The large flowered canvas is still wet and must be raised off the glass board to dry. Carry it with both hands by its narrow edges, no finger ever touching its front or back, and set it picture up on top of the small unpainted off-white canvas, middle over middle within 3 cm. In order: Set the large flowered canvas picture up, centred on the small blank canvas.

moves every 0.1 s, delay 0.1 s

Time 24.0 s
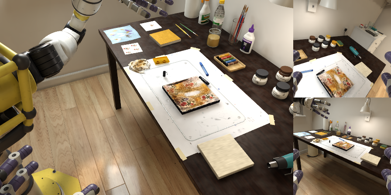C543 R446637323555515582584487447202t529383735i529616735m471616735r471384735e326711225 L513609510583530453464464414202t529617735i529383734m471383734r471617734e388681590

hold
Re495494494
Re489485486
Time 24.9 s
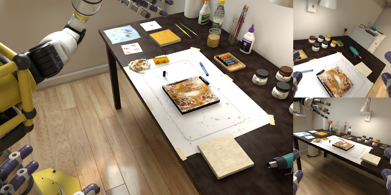C543 R446637323555515582584488447202t529383735i529616735m471616735r471384735e315696213 L513609510583530453464464414202t529617735i529383734m471383734r471617734e388681590

Re486475486
R502500502t500502501i500497501m500497501r500503501e492480490 L501500500500500501500t500488500i500512500m500512500r500488500
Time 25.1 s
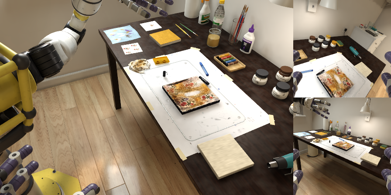C543 R446636323555515582584488447202t529383735i529616735m471616735r471384735e312690210 L513609510583530453464464414202t529617735i529383734m471383734r471617734e388681590

R505500505500500501500t500510503i500484505m500484505r500516505 L503500499499500502500
R512500512500501502500t500502500i500496501m500496501r500504501 L506501498498500504500t500490500i500511500m500511500r500489500
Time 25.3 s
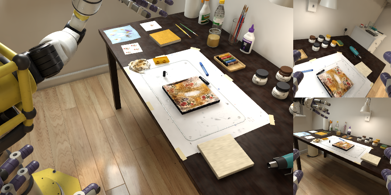C543 R447636324554515582584488447200t529387736i529612736m471612736r471388736e313688210 L514609510582531452464463414188t529607735i529393735m471393735r471607735e389679590

R520502521500501503500t500510503i500484504m500484504r500515504 L510502497498500507500t500494500i500511500m500511500r500489500
R527502529500501503500t500499498i500505497m500505497r500495497 L514504496497500509500t500495500i500511500m500511500r500489500
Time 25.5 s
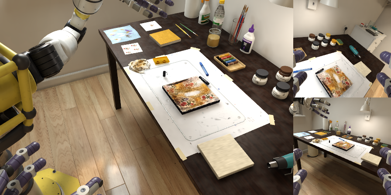C543 R451637328554516582584490447192t529389736i529607738m471607738r471393738e318686210 L515610509581534452466459415179t529603735i529398735m471398735r471602735e390676591

R533504534500501504500t500505501i500494501m500494501r500506501 L516508495497499510500t500494500i500511500m500511500r500489500
R536505537501502504500t500495498i500509497m500509497r500491497e541485512 L518510495497499510500t500493500i500511500m500511500r500489500
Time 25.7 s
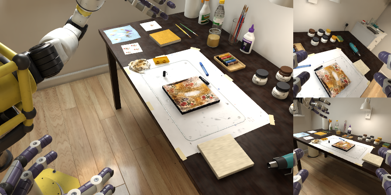C543 R455637334554518582584492447188t529392736i529605737m471605737r471394737e322685212 L518611508579538451469456416170t529600735i529405735m471405735r471595735e392674591

R538506539501503504500t500497499i500506498m500506498r500495498 L518513494497499510500t500492500i500511500m500511500r500489500
R538507539500503504500r500494497 L518515495496499510500t500492500i500511500m500511500r500489500
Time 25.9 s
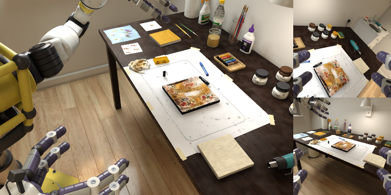C543 R464639342553519582584495446191t529390736i529607737m471607737r471392737e331682215 L522613507576543451473452417158t529595735i529411735m471411735r471589735e395669592

R537509538500503504500t500499499 L518517495496499509500t500492500i500511500m500511500r500489500
R538510538501503503500 L518519495496499509500t500491500i500504500m500504500r500496500e512491500
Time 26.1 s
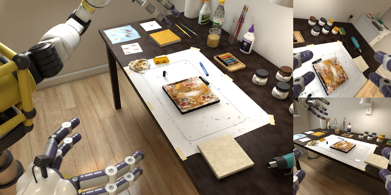C543 R474641352553521582584499446197t529389735i529611735m471611735r471389735e345679221 L526618506572548449479446419143t529589735i529420735m471420735r471580735e399664593

R538510538501503503500 L518521495497499509500t500491500i500505500m500505500r500495500e512492500
R537511538500503504500e537487523 L517521496497500509500t500491500i500504500m500504500r500496500e512493501
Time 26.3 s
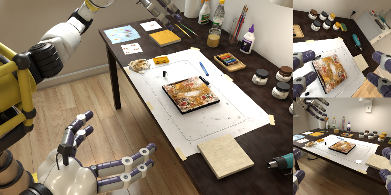C543 R480643359553522582584501445197t529389735i529612735m471612735r471389734e350678223 L529622505569551449482443420137t529584735i529422735m471422735r471578735e400663593

R537511537500503503500e535487524 L517522495497500509500t500502500i500501500m500501500r500499500e511493500
R537513537500503503500e534490526 L518524495497499509500t500496500i500511500m500511500r500489500e511493500
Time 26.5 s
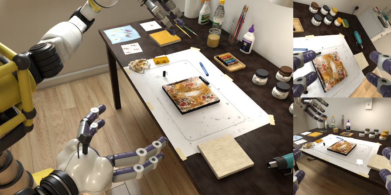C543 R490646369553524581583504445198t529389735i529612735m471612735r471389734e362675232 L534628504564556447487439422129t529579735i529424735m471424735r471576735e405660593

R538515537501503503500e534492529 L518525494497499509500i500501500m500501500r500499500e511494499
R537514537500503503500e532493530 L517525496497499509500t500494500e510494499
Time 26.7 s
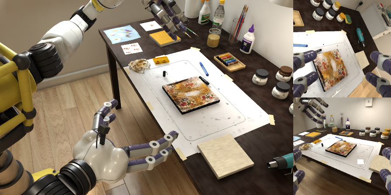C543 R496648375553525581583507444198t529388735i529612735m471612735r471389734e366674235 L537632502561558446491437423125t529579735i529428735m471428735r471572735e406659593

R536514537500503503500e531493532 L517526496497499509500e510494499
R536516537500504504500e529493533 L518528495497499509500t500498500e511495499
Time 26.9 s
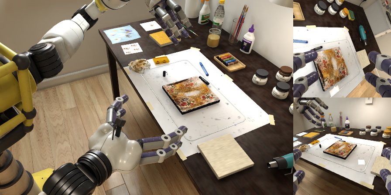C543 R505652385552526581582510444198t529388735i529612735m471612735r471389734e377673246 L541639501555562444497434425124t529575735i529426735m471426735r471574735e410657592

R537516537501504504500e528494535 L518530495497499510500e512495498
R536517537501504503500e527495536 L517531495496499510500e513494498
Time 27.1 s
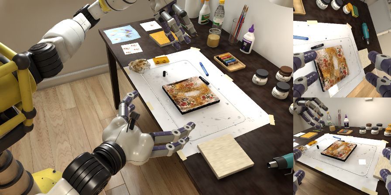C543 R513656393552528581581513443198t529388735i529612735m471612735r471389734e384672254 L545646500551564443502432426123t529575735i529426735m471426735r471574735e413656592

R537518538500504504500e526496539 L518532494496499511500e515495497
R535520537500504504500e524495539 L518533494496499511500e517495497
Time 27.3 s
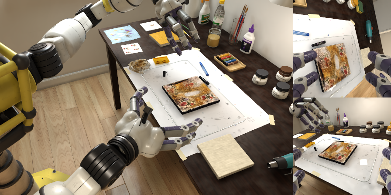C543 R521660401552529580580516442198t529388735i529612735m471612735r471389734e390672264 L549653499545566440509430429123t529574735i529426735m471426735r471574735e417655591

R534520538500504505500e523495542 L518534493496499512500e519494496
R529521532500504504500e518496536 L516533494496498512500e519494496
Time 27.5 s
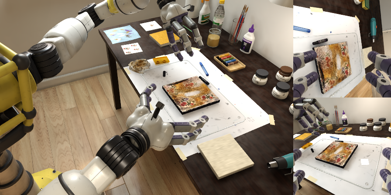C543 R527663408552531580579518442198t529388735i529612735m471612735r471389734e393671269 L551659497540568439514429431123t529574735i529426735m471426735r471574735e419654591

R521519527500504504500e513496528 L513528493497498512500e519495495
R513514518500504503500e508497518 L509520494497499510500
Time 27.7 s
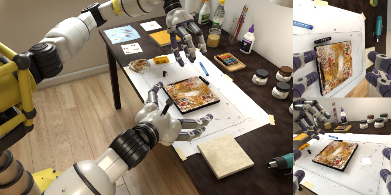C543 R533668416551533580578522441198t529388735i529612735m471612735r471389734e398671281 L555667495532570436523429434123t529574735i529426735m471426735r471574735e426653589

R506510510500503502500e504496508 L505513496498499506500
R502506504500502501500e501498502 L502507498499499503500
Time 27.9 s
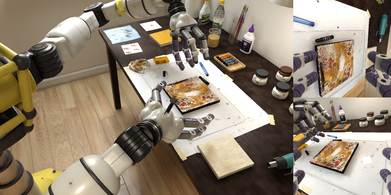C543 R534670418551533579576524440198t529388735i529612735m471612735r471389734e399671283 L556670494529570435527429435123t529574735i529426735m471426735r471574735e428652589

hold
hold
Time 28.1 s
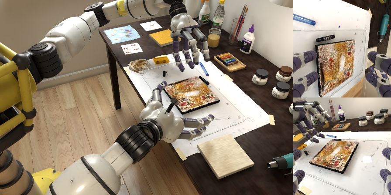C543 R534671419552534579576525439198t529388735i529612735m471612735r471389734e399671284 L556671494528570434528429436123t529574735i529426735m471426735r471574735e429652588

hold
R500500500 L500500500
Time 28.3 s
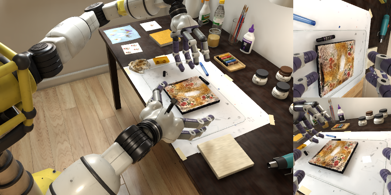C543 R535671419552534578575524439198t529388735i529612735m471612735r471389734e399671284 L556671494528570435528429436123t529574735i529426735m471426735r471574735e429652588

R500502500 L500502500
R500505501 L500505499
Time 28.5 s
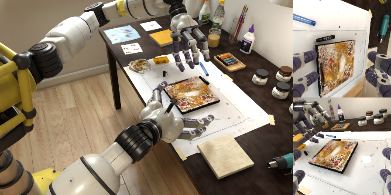C543 R535672419552534578575524439198t529388735i529612735m471612735r471389734e399671284 L556671494529570435528429436123t529574735i529426735m471426735r471574735e428652588

R500509502 L500509499
R500515503 L500515498
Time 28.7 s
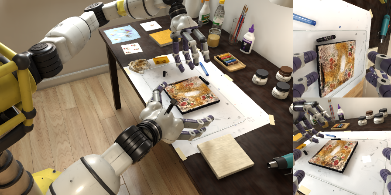C543 R535673419552534578575524439198t529388735i529612735m471612735r471389734e399671284 L556672494529570435528429436123t529574735i529426735m471426735r471574735e428652588

R499519504500501500500 L500519497
R498520505 L501520495
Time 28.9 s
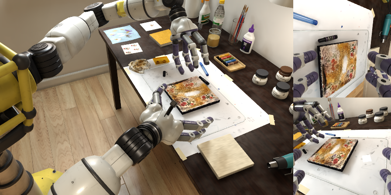C543 R535678420553534578575524439198t529388735i529612735m471612735r471389734e399674284 L556677493528570435528429436123t529574735i529426735m471426735r471574735e427652589

R499516505 L501517496
R499512503 L501511498
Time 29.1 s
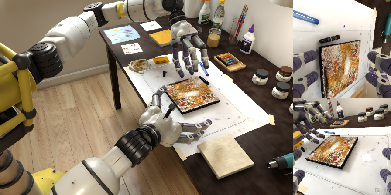C543 R534681421553534578575524438198t529388735i529612735m471612735r471389734e398677285 L557681492528570435528429436123t529574735i529426735m471426735r471574735e427652589

R499507501 L500506499e500503500
R500503500499500501500
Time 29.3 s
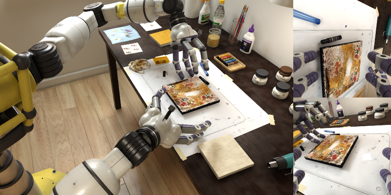C543 R534682422553533578575524438198t529388735i529612735m471612735r471389734e398677285 L557682492528570435528429436122t529574735i529426735m471426735r471574735e427652589

hold
R500502500m500500499
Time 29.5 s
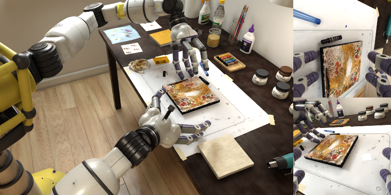C543 R534682422553534577575523438198t529388735i529612735m471611735r471389734e398677285 L557682492529571435528429435122t529574735i529427735m471427735r471574735e427652589

R500502500 L501502499500500500500i500498500
R500501500 L501501498m500498500
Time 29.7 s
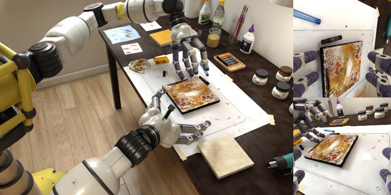C543 R534683422553534577575523438198t529388735i529612735m471611735r471389734e398677285 L557682492528571435528429435122t529574735i529427735m471427735r471574735e427652589

R500499500 L502499496
R500498499501500501500 L502498492i500497500
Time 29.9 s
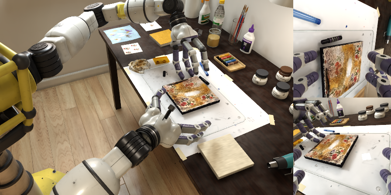C543 R534683422553534577575523438198t529388735i529612735m471611734r471389734e398677285 L557682491528571436529430435122t529574735i529426735m471426735r471574735e427652589

L503499488m500498500
R500499500 L503499485499501500500m500499500
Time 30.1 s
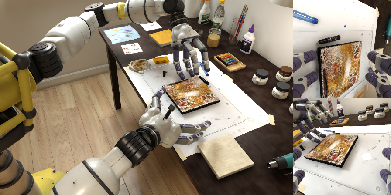C543 R534682421553534578575524438198t529388735i529612735m471611734r471389734e398677285 L557682489528571436529430435124t529574735i529425735m471425735r471574735e428652588

L502500482500502500500m500501500
L500500479500503500500m500501500
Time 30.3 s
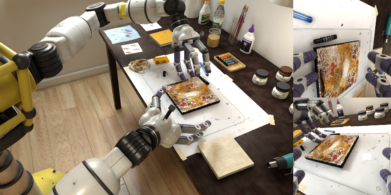C543 R534682422553534578575524438198t529388735i529612735m471611734r471389734e398677285 L558682485527571435528430435124t529574735i529424735m471424735r471574735e431651587

L499500476499503499500
L499500474499503499500i500501500e513501495
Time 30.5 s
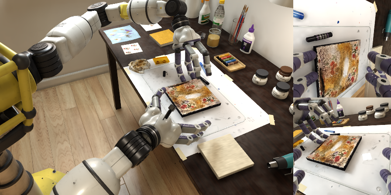C543 R534682422553534578575524438198t529388735i529612735m471611734r471389734e398677285 L558682480526571434526429434125t529574735i529424735m471425735r471574735e434650587

Re501496498 L499500473500504500500m500502500e516502494
L499500471500504500500i500502500
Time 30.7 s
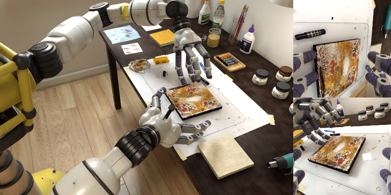C543 R534682422553534578575524438198t529388735i529612735m471611734r471389734e399676285 L558682474524571434524430433124t529574735i529424735m471425735r471574735e437651585

L498500470499504500500
L497500472499504500500
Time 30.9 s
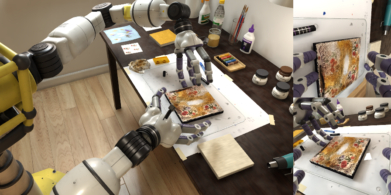C543 R534682422553534578575524438198t529388735i529612735m471611734r471389734e399676285 L557682467522571433522430432124t529574735i529425735m471425735r471574735e441650584

L498500475499503500500
L498500478499503500500
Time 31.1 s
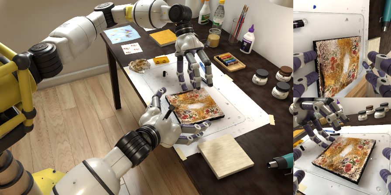C543 R534682422553534578575524438198t529388735i529612735m471611734r471389734e399676285 L557682462520571433521430432124t529574735i529425735m471426735r471574735e444649582

L498500481499503500500
L498500485
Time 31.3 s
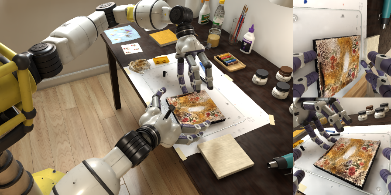C543 R534682422553534578575524438198t529388735i529612735m471611734r471389734e399676285 L556682458519571432519430432124t529574735i529425735m471426735r471574735e446649582

L498499490499501499500m500499500
L497499495i500501500m500499500
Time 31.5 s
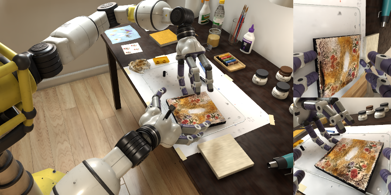C543 R534682422553534578575524438198t529388735i529612735m471611734r471389734e399676285 L556682455518571432518429432123t529574735i529425735m471426735r471574735e448649581

L495500502m500499500
L489500504m500501500
